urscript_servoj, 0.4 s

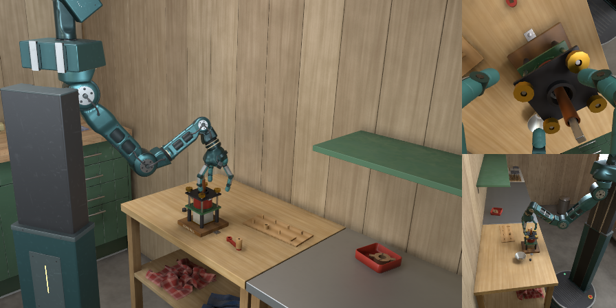R joints 42 30 92 -26 -97 -141, 408 -347 1034, -1 8 -100, 0 100 8, 104, tips 0 -61 153, 52 30 153, -52 30 153. Torso joints 802. Base. Camera -1236 -938 1766, 90 28 -33, 31 -95 2
servoj([0.7303, 0.5309, 1.6014, -0.4528, -1.6866, -2.4612])
rq_move(76)
set_thumb([0.000, -0.061, 0.153])
set_index([0.052, 0.030, 0.153])
set_middle([-0.052, 0.030, 0.153])
set_torso([0.802])
set_base([0.000, 0.000, 0.0000])

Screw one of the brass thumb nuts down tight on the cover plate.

servoj([0.7590, 0.5322, 1.6285, -0.3416, -1.7124, -2.5983])
rq_move(45)
set_thumb([0.000, -0.069, 0.153])
set_index([0.060, 0.035, 0.152])
set_middle([-0.060, 0.035, 0.153])
set_base([0.000, 0.000, -0.0003])
